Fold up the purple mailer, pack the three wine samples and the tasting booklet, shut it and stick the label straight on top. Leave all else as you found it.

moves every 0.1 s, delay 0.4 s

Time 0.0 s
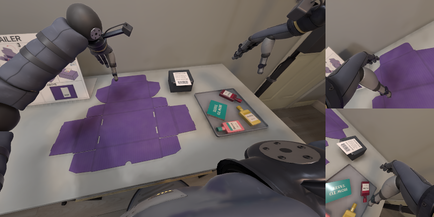C551 R581552350500600500464500593096t515488623i521606624m504606625r487607622l472604602e627521259 L445567359500600500536500407096t515512623i521394624m504394625r487393622l472396602e400549283 E479550

hold
R500498500 L500498500
R500495500e500495500 L500494500e500495500
R500490500e500489500 L500489500e500489500
R500484499e500483500 L500484500e499484500
R500479499e500480500 L500480499e500480500
R500475500e500478501 L500476499e500477500
R500473500e500477501 L499473500e501476500
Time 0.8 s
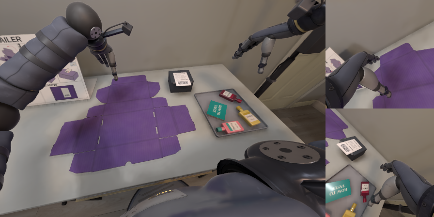C551 R581552350500600500464500593096t515488623i521606624m504606625r487607622l472604602e627521259 L445566359500600500536500407096t515512623i521394624m504394625r487393622l472396602e400550283 E479550

R500475500e500477501 L499474500e501476500
R499476500e500477500 L500476500e500476500
R499477500e500477500 L500478500e500477500
R500478500e500477500 L500478500e500478500
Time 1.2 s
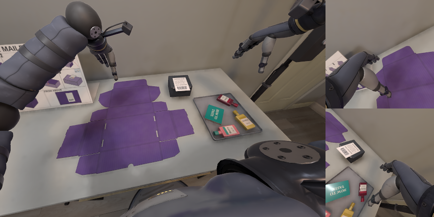C551 R581551350500600500464500593096t515488623i521606624m504606625r487607622l472604602e627522259 L445566359500600500536500407096t515512623i521394624m504394625r487393622l472396602e401550283 E479550

R500479500e500478499 L500479500e500478500
R500480500e500479499 L500480500e500480500
R500479499e500480500 L500479500e500480500
R500478499e500480500 L500478499e500479500
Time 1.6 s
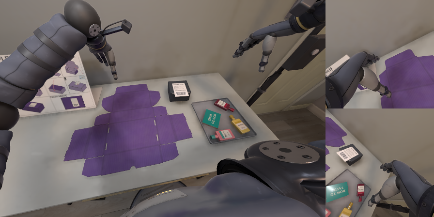C551 R581550350500600500464500593096t515488623i521606624m504606625r487607622l472604602e627522259 L445565359500600500536500407096t515512623i521394624m504394625r487393622l472396602e401550283 E479550

R500480500e500480500 L500480499e500479500
R500480500e500480500 L500480500e500480500
R500480500e500480500 L500480500e500480500
R500480500e500480500 L500480500e500480500
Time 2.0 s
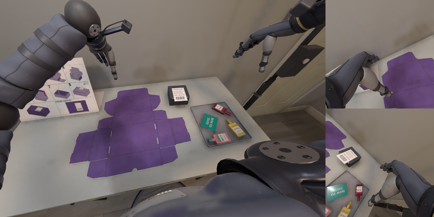C551 R581550350500600500464500593096t515488623i521606624m504606625r487607622l472604602e627522259 L445565359500600500536500407096t515512623i521394624m504394625r487393622l472396602e401550283 E479550

R500481500e500480500 L500481500e500480500
R499480500e500480500 L500480500e500480500
R499481500e500480500 L500481500e500481500
R500481499e500480500 L500480500e500481500
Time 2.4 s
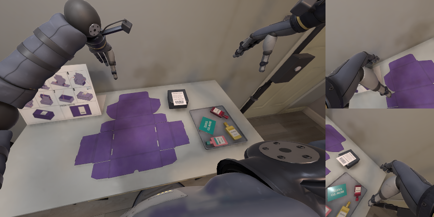C551 R581550350500600500464500593096t515488623i521606624m504606625r487607622l472604602e627521259 L445565359500600500536500407096t515512623i521394624m504394625r487393622l472396602e401549283 E479550

R500481499e500480499 L500481500e499481500
R500483500e500481499 L500484499e499482499
R500488500e500484499 L499489499e498486499
R500494500e501491499 L499494500
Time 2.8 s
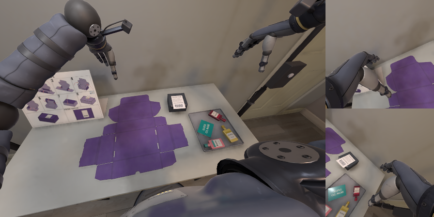C551 R581551350500600500464500593096t515488623i521606624m504606625r487607622l472604602e627521259 L445565359500600500536500407096t515512623i521394624m504394625r487393622l472396602e401549283 E479550

hold
hold
hold
hold
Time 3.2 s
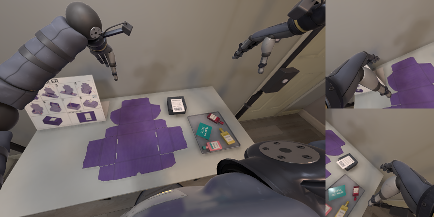C551 R581552350500600500464500593096t515488623i521606624m504606625r487607622l472604602e627521259 L445566359500600500536500407096t515512623i521394624m504394625r487393622l472396602e400549283 E479550

hold
L500500499
L501503499499502500500
L503507497498504499500e499509500
L504511495497506498500e499517499
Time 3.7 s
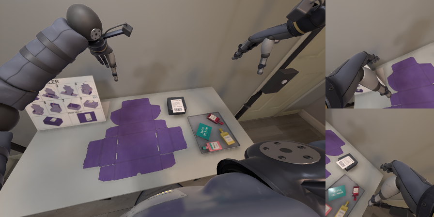C551 R581552350500600500464500593096t515488623i521606624m504606625r487607622l472604602e627521259 L445567359500600500536500407096t515512623i521394624m504394625r487393622l472396602e400549283 E479550

L506516492496509498500e498520498
L507520490495512497500e498524497
L507524488495514496500e497529495
L507527485495516495500e498536493
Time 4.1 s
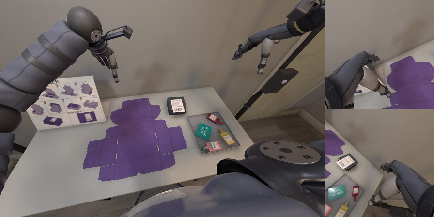C551 R581552350500600500464500593096t515488623i521606624m504606625r487607622l472604602e627521259 L446569358501600498532498405096t515512623i521394624m504394625r487393622l472396602e400551283 E479550

L507528483496517495500e499539491
L506529481497519494500e499540488
L505530479497520494500e500543484
L502531477498519493500e501545480
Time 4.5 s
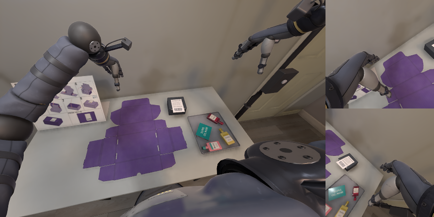C551 R581552350500600500464500593096t515488623i521606624m504606625r487607622l472604602e627521259 L449578353505599491514490402096t515512623i521394624m504394625r487393622l472396602e399561282 E479550

L500531476500519493500e502546476
L497531474502519493500e503546472
L495530473503518493500e505545468
L492530472504516494500e506543464
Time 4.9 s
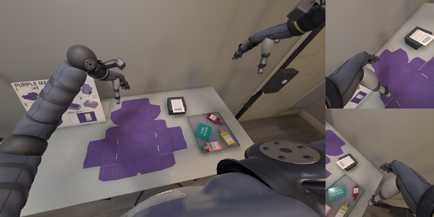C551 R581552350500600500464500593096t515488623i521606624m504606625r487607622l472604602e627521259 L452591344510598484485486402096t515512623i521394624m504394625r487393622l472396602e399579276 E479550

L490530470506515495500e507540461
L488530469507513496500e508537458
L486528469507512497500e509533457
L484527469507511498500e509528456
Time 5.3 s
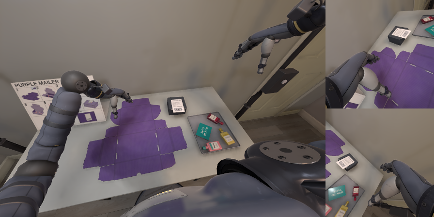C551 R581552350500600500464500593096t515488623i521606624m504606625r487607622l472604602e627521259 L451604333516597484458492410096t515512623i521394624m504394625r487393622l472396602e400599264 E479550

L484526469508509499500e509524456
L485524469508508500500e510520456
L485521470507507502500e510515459
L485519471506506503500e509511462
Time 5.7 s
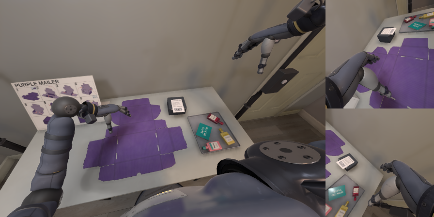C551 R581552350500600500464500593096t515488623i521606624m504606625r487607622l472604602e627521259 L445616320519598491441504419096t515512623i521394624m504394625r487393622l472396602e404615246 E479550

L487517473505505503500e508509464
L488514475505505503500e507506468
L489512478504504503500e506504472
L491510482503503503500e505502477
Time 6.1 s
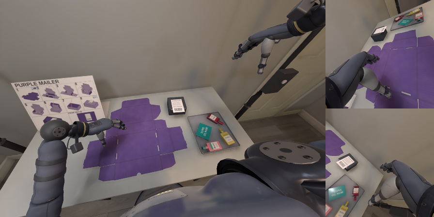C551 R581552350500600500464500593096t515488623i521606624m504606625r487607622l472604602e627521259 L439626307517599501433512427096t515512623i521394624m504394625r487393622l472396602e408624227 E479550

L494507486503503503500e503501482
L495505489e502500487
L497503493500501501500e502500493
L499501498500501501500
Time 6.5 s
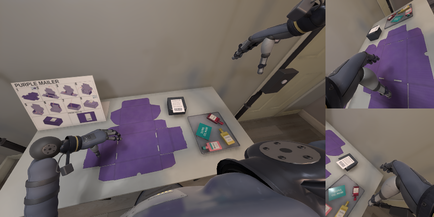C551 R581552350500600500464500593096t515488623i521606624m504606625r487607622l472604602e627521259 L433632297513599507428515433096t515512623i521394624m504394625r487393622l472396602e411627213 E479550

hold
L500500500
hold
hold
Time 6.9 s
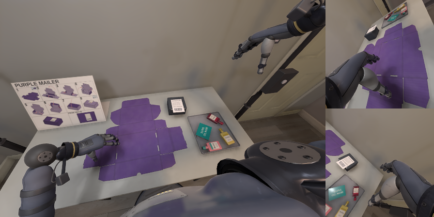C551 R581552350500600500464500593096t515488623i521606624m504606625r487607622l472604602e627521259 L431634293511599509426514435096t515512623i521394624m504394625r487393622l472396602e413627207 E479550

R499500500
R497503501500498499500
R494508502499496499500
R491513504498495498500
R488518505498493498500e502511517
R485522505498490497500e503517521
